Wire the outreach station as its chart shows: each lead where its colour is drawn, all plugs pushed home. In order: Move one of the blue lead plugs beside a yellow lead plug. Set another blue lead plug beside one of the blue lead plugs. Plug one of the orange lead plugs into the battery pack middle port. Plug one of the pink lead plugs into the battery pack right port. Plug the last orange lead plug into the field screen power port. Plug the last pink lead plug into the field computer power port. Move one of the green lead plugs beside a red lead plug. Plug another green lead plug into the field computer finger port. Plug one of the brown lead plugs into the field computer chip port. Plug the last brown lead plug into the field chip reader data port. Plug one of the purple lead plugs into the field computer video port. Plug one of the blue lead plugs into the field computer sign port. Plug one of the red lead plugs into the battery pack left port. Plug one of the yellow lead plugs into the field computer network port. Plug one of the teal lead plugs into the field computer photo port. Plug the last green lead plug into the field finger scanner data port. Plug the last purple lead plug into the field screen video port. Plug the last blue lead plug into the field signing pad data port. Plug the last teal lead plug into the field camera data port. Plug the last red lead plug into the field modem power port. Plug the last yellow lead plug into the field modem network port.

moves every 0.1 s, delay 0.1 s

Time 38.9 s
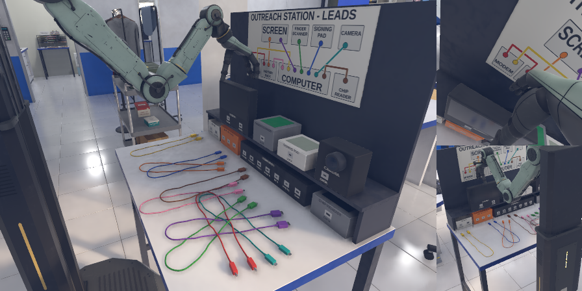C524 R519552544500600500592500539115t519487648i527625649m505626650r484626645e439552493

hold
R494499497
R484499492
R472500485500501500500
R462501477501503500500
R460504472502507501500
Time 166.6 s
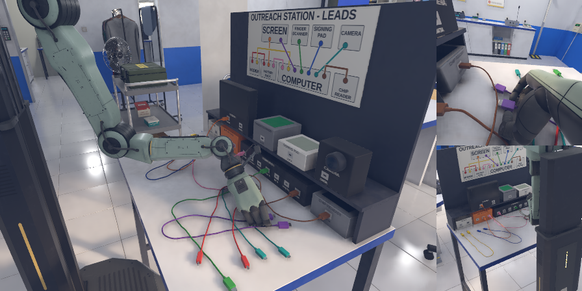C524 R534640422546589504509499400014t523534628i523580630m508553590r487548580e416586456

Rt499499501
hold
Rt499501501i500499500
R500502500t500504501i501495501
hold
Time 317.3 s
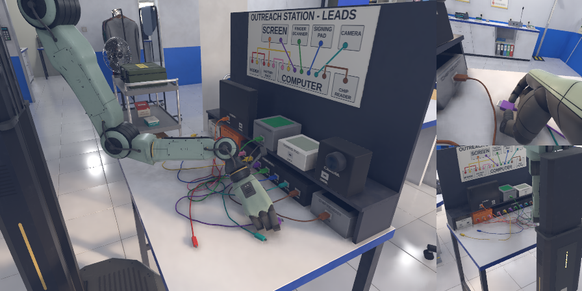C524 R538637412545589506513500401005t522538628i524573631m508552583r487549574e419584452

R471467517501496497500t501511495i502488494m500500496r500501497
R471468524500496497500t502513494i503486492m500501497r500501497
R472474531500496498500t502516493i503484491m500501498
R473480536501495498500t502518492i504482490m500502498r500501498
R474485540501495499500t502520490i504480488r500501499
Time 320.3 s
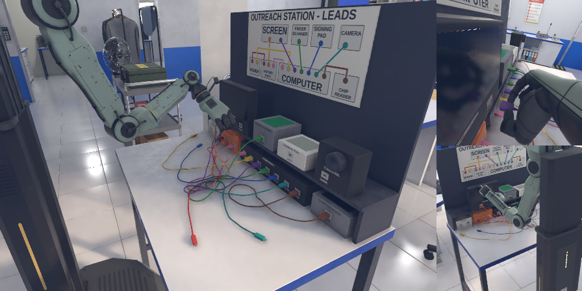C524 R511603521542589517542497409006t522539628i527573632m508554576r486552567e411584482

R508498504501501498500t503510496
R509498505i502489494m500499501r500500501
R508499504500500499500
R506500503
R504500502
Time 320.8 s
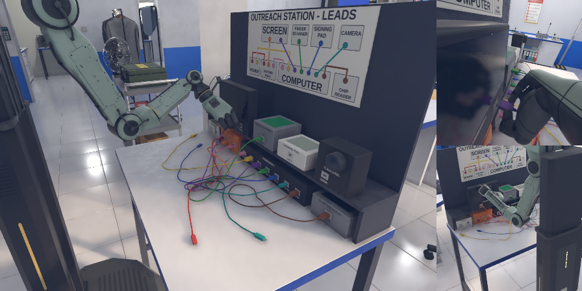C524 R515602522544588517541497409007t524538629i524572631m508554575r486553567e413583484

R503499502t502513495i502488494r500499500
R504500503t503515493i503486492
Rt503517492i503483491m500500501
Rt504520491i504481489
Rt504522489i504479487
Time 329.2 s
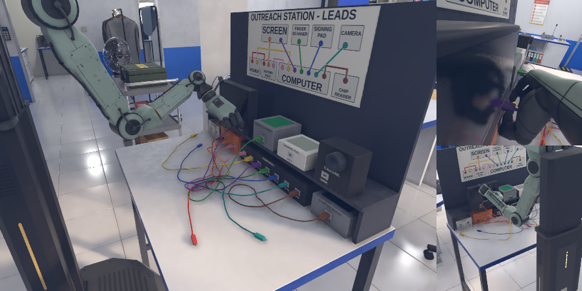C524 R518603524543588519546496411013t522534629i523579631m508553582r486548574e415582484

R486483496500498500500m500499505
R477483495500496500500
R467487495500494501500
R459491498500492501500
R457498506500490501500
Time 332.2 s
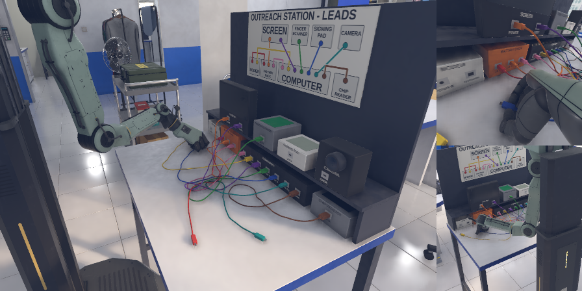C524 R474640558523589540587500451006t523538627i524574630m508552589r487548579e392589471

Rt499498502i499502501
Rt499500502i499500501
Rt499503501i500496501
hold
Rt500503500i501495500
R500502500t500503500i501495500
Ri501495500
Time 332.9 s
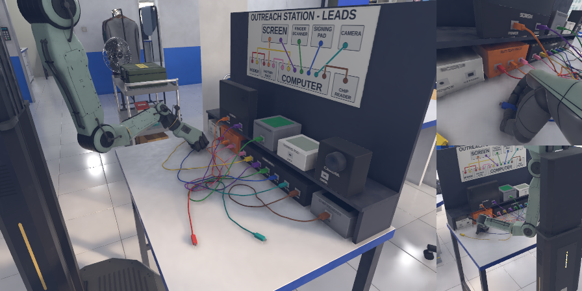C524 R474640558523589540587500451003t523540628i524572631m508552589r487548579e392589471

R500500500t500502499i500496498
R498492497t501510494i502489493m500500497r500500497
R496481494500502500500t502518489i504482488m500500496r500500496
R490470486500504500500t502514493i503486492
R483465478499506500500t501511495i502488494m500500496r500500497
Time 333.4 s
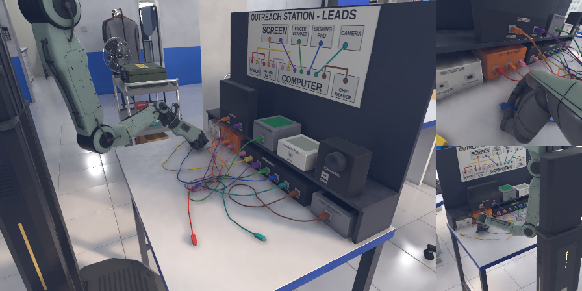C524 R473636556523589540586500450001t523541628i524569630m508552587r487549577e392589469

R479464474499507500500t501514494i503486493m500500496r500500497
R480464473500507500500t502516492i503484491m500500496r500500497
R488466469500508500500t502518491i503482489m500500496r500501497
R497469464500509501500t503520489i504480487m500500496r500501497
R509473460499509501500t503522487i505478485r500501497
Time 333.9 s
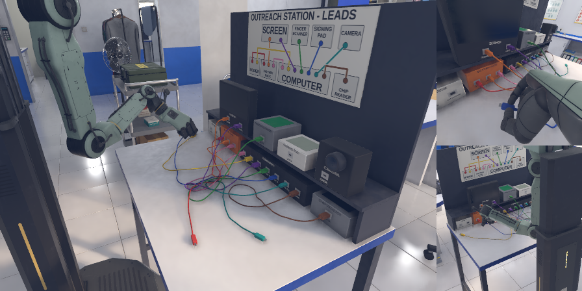C524 R464616542528589536579500439000t522541628i524569631m508553581r487549572e387590461

R518477459499508500500m500501497r500501497
R522480459499508500500
R524481459499509500500m500501498r500501498
R524480459499509499500
R524481459499508499500
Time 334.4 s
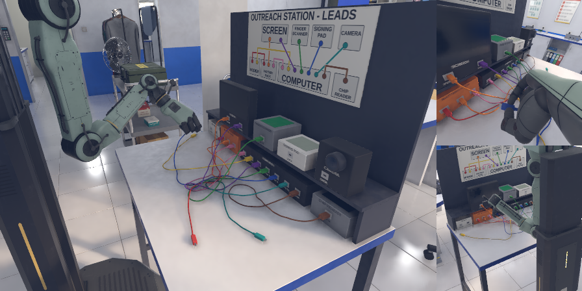C524 R473604519532589532569501427001t522542628i524569631m508554576r487550568e385590457

R525484459500508500500
R527486459500508500500
R529491458499507499500
R531495458499506499500
R531497459499505499500
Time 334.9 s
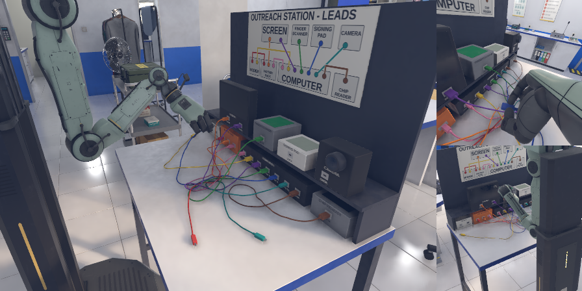C524 R487595496536589527558501419001t522542628i524569631m508554576r487551567e387590459

R531498459499505499500
R532499459499505499500
R532499459499505499500
R532498459499506499500
R532499460499505499500
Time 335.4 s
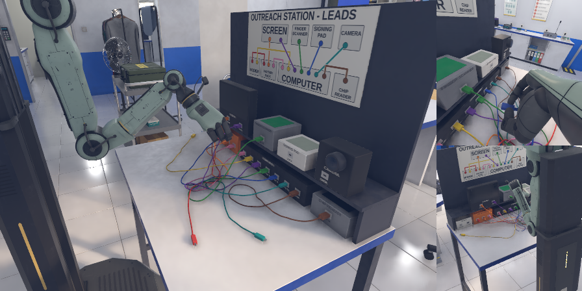C524 R504595474538589524551501414001t522542628i524569631m508554576r487551567e394590461

R535502461499505499500
R538504464499505499500
R543509470498504499500
R546513475498503499500
R546514482
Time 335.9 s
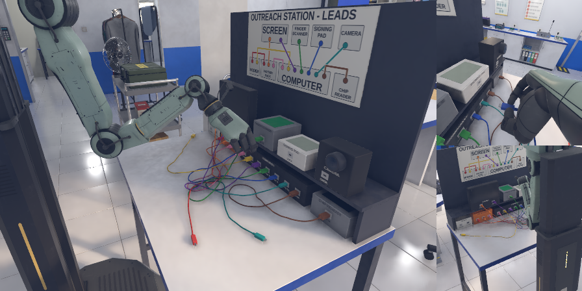C524 R525597454540589520544500410001t522542628i524569631m508554576r487551567e409587460

R544513489499502499500
R536509497
R526504503
R514501503
R504500501t505522488r500501500
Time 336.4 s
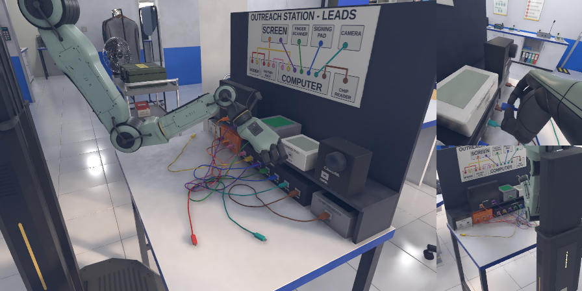C524 R546603449541589519542499409001t522542628i524569631m508554576r487551567e425582460

Rt504520489i504480486
Rt503516492i503483489m500501498r500501499
Rt502512494i502487492r499501498
Rt502509496i501489494
Rr499500500
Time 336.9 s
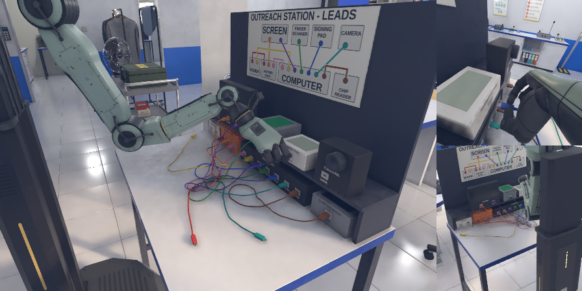C524 R547603449542589518542499409001t523542628i526569631m508555574r486552566e425582460

Ri502490494m500500501r500500501
hold
hold
hold
hold
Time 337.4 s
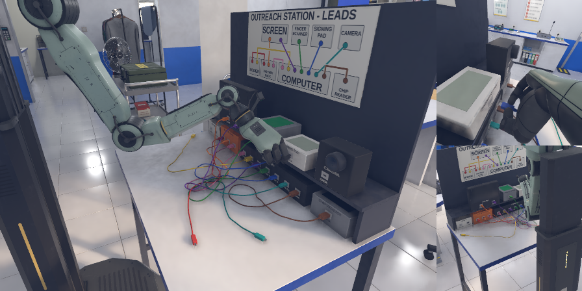C524 R547603449542589518542499409002t524541629i524569631m508555575r486552567e425582460

hold
R505500503499499500500
R510500505499497500500
R511499505
R508500503
hold
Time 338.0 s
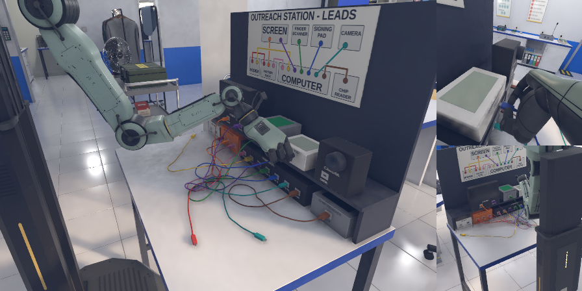C524 R551603451541589518545498411002t524541629i524569631m508555575r486552567e428581461

R500500500
hold
hold
hold
R501500501
R502500501
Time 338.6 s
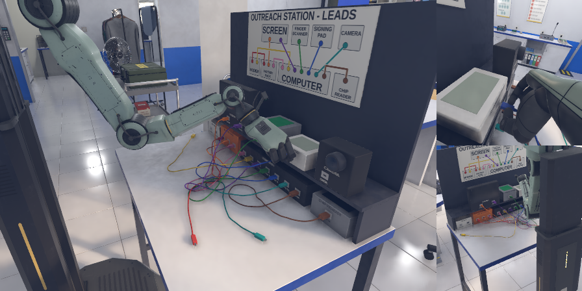C524 R551603451541589518545498410002t524541629i524569631m508555575r486552567e429581461

R502499501
R503499501
R503500502
R503499502t501513494i503488493m500499501r500499501
Rt501515493i503485491
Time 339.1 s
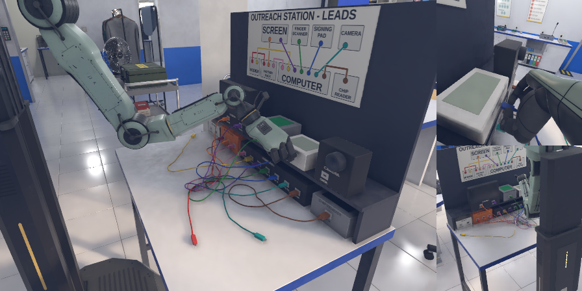C524 R552603451541589518544498410002t523541628i524569631m508555575r486552567e430580461

Rt502517491i503483489
R502500502t502519490i502481488
Rt503521488i503479486
Rt503522488i503478485
hold
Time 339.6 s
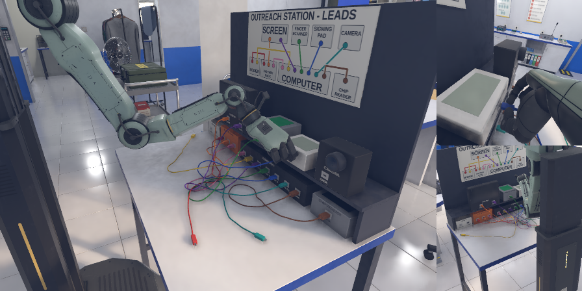C524 R552603451541589518544498410001t523542628i526569631m508554576r486552568e430580461

hold
R502500502
R503500503
hold
R504499504
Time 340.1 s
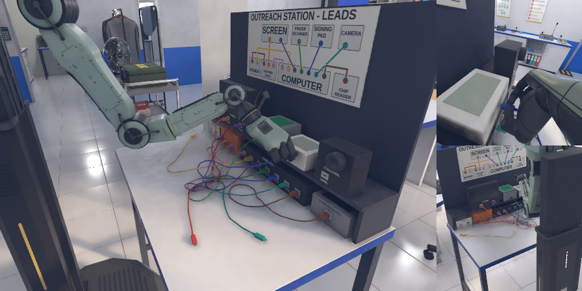C524 R553603451541589518544498410001t522542628i525569631m508554576r486552568e430580461

hold
R504500504
R505500505
hold
hold
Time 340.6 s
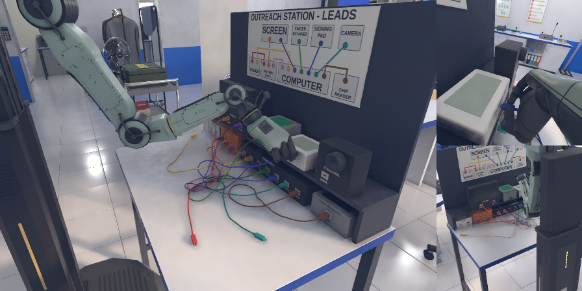C524 R553602452541589518544498410001t521542628i525569631m508554576r486552568e431580461

R505500506
hold
R505500507
R505500507
R506500507
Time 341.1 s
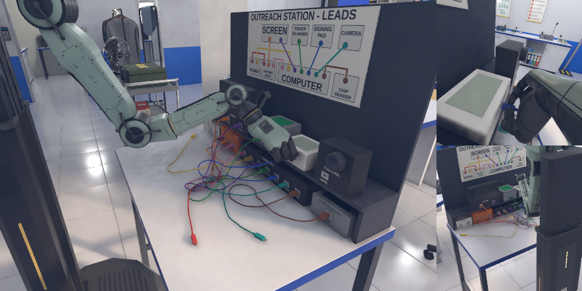C524 R554603452541589518544498410001t521542628i524569631m508554576r486552568e431579461

hold
R506500507
R506500506
R504500504
R501500502
R500500501
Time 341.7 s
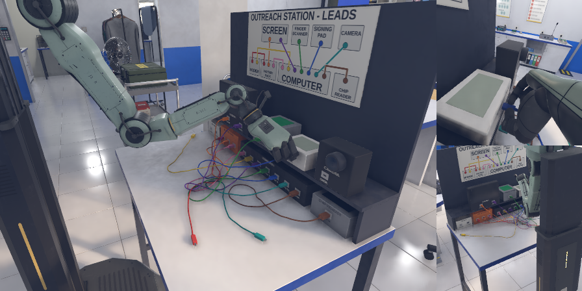C524 R554602452541589518544498410001t521542628i525569631m508554576r486552568e432579461

hold
hold
Rt502512494i502488493
Rt499500500i500499500
Rt500499500i500501500
hold
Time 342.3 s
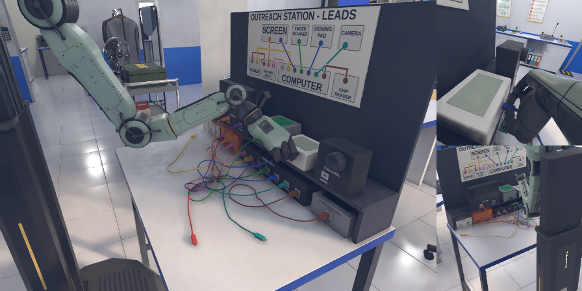C524 R554602452541589518544498410001t521542628i525569631m508554576r486552568e431579461

Rt500499500i500501500
Rt500499500i500501500
Rt501495500i500504500
Ri500504499
Rt501497500i500504499m500499503r500499502
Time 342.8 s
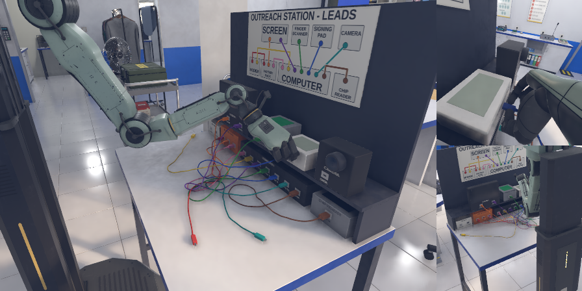C524 R554602453541589518545498410004t520540629i524572632m508554576r486552568e431579461

Rt500501500i499501499m500499507r500499506
Rt500502500m500500507r500499506
Rm500500507r500499507
R498495499t501501500m500500507r501499506
R494487497m500499505r501498505
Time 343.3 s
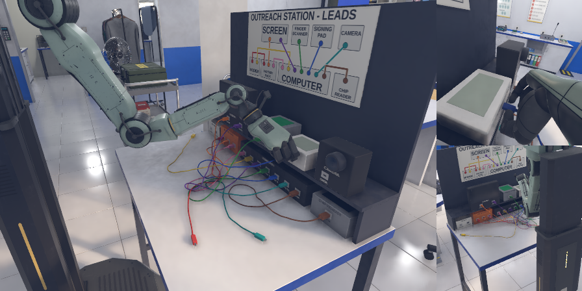C524 R554602453541589518545498410008t521537628i524576631m508553583r486550573e431579461

R490484493500503500500m500500503
R487487489500506500500
R483492485500510500500m500500501
R479494479500514500500m500500501
R477497476501516500500
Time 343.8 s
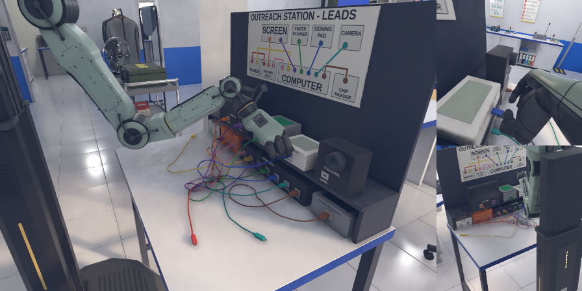C524 R548596448543589515536498407007t522538629i524576631m508552589r487548579e429580461

R477501475501517500500
R479507474500518501500
R482513473500518501500
R484517473500518501500
R484519473499518501500
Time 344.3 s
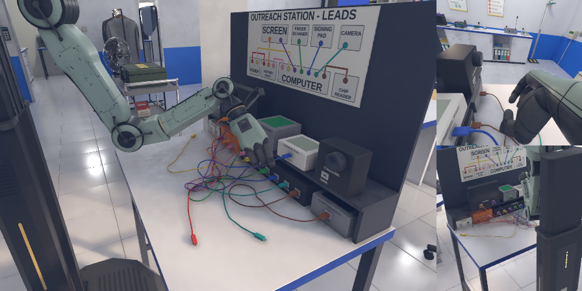C524 R536598433546589502505499400007t522538629i524576631m508552589r487548579e425582459

R484518473499517500500
R484519473500517500500
R485520475500517500500
R487522477500517500500
R489525480500517501500
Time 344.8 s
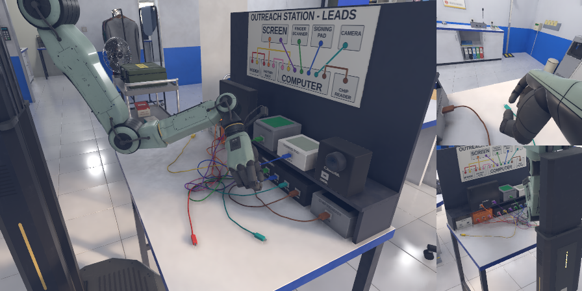C524 R527609417544589486471499404007t522538629i524576631m508552589r487548579e424583457

R491528483500518501500
R492531486500518500500
R493532489500517500500
R495528491500514500500
R497521493500510500500
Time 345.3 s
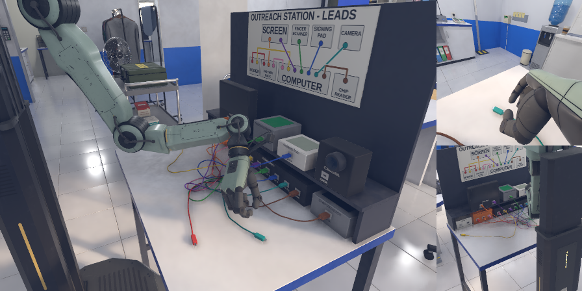C524 R521625408537589473441500419007t522538629i524576631m508552589r487548579e429580455

R498512495501506500500
R498505498501503500500
hold
hold
hold
